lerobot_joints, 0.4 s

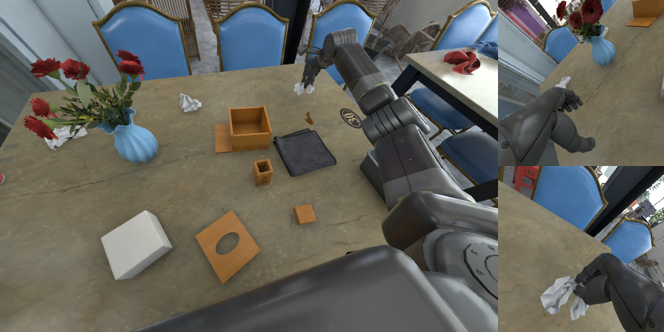R joints 81 40 -51 46 52 -63 16, 711 -457 76, 0 0 -100, 97 -26 0, 0, tips 16 39 124, 22 51 126, 3 45 125, -12 47 121, -28 88 110. L joints 140 115 -105 122 92 -81 -6, 331 464 165, -1 0 -100, -96 27 0, 69, tips 15 -5 124, 21 -89 125, 4 -88 125, -13 -89 122, -27 -91 109. Torso joints 192. Base. Camera 138 -20 499, 48 -18 -86, -27 -96 4
{"right_j1.pos": 80.7, "right_j2.pos": 40.0, "right_j3.pos": -51.3, "right_j4.pos": 45.8, "right_j5.pos": 52.0, "right_j6.pos": -62.7, "right_j7.pos": 15.7, "right_grip.pos": 0, "right_thumb_x.pos": 16.0, "right_thumb_y.pos": 38.9, "right_thumb_z.pos": 124.4, "right_index_x.pos": 22.3, "right_index_y.pos": 50.6, "right_index_z.pos": 125.7, "right_middle_x.pos": 3.0, "right_middle_y.pos": 45.4, "right_middle_z.pos": 125.0, "right_ring_x.pos": -12.3, "right_ring_y.pos": 46.6, "right_ring_z.pos": 121.1, "right_little_x.pos": -28.1, "right_little_y.pos": 87.7, "right_little_z.pos": 109.7, "left_j1.pos": 139.6, "left_j2.pos": 114.8, "left_j3.pos": -105.3, "left_j4.pos": 122.0, "left_j5.pos": 92.1, "left_j6.pos": -81.1, "left_j7.pos": -5.9, "left_grip.pos": 72, "left_thumb_x.pos": 14.8, "left_thumb_y.pos": -4.7, "left_thumb_z.pos": 124.3, "left_index_x.pos": 20.9, "left_index_y.pos": -88.6, "left_index_z.pos": 125.1, "left_middle_x.pos": 3.9, "left_middle_y.pos": -88.2, "left_middle_z.pos": 125.2, "left_ring_x.pos": -12.6, "left_ring_y.pos": -89.1, "left_ring_z.pos": 121.6, "left_little_x.pos": -27.3, "left_little_y.pos": -90.7, "left_little_z.pos": 108.7, "t1.pos": 191.6, "forward.pos": 0.0, "left.pos": 0.0, "turn_left.pos": 0.0}

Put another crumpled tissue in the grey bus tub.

{"right_j1.pos": 83.1, "right_j2.pos": 49.1, "right_j3.pos": -52.2, "right_j4.pos": 70.6, "right_j5.pos": 55.2, "right_j6.pos": -76.9, "right_j7.pos": 25.2, "right_grip.pos": 0, "right_thumb_x.pos": 20.2, "right_thumb_y.pos": 74.8, "right_thumb_z.pos": 105.0, "right_index_x.pos": 18.2, "right_index_y.pos": 28.9, "right_index_z.pos": 114.5, "right_middle_x.pos": 4.9, "right_middle_y.pos": 36.8, "right_middle_z.pos": 118.8, "right_ring_x.pos": -12.3, "right_ring_y.pos": 46.7, "right_ring_z.pos": 121.1, "right_little_x.pos": -27.9, "right_little_y.pos": 87.9, "right_little_z.pos": 110.0, "left_j1.pos": 136.5, "left_j2.pos": 94.8, "left_j3.pos": -112.3, "left_j4.pos": 108.4, "left_j5.pos": 87.5, "left_j6.pos": -68.9, "left_j7.pos": 7.4, "left_grip.pos": 72, "left_thumb_x.pos": 14.9, "left_thumb_y.pos": -4.8, "left_thumb_z.pos": 124.3, "left_index_x.pos": 21.0, "left_index_y.pos": -88.9, "left_index_z.pos": 125.7, "left_middle_x.pos": 3.6, "left_middle_y.pos": -88.4, "left_middle_z.pos": 125.0, "left_ring_x.pos": -12.6, "left_ring_y.pos": -89.3, "left_ring_z.pos": 121.6, "left_little_x.pos": -27.9, "left_little_y.pos": -90.0, "left_little_z.pos": 108.7, "t1.pos": 191.0, "forward.pos": -0.2, "left.pos": -0.2, "turn_left.pos": 0.0}
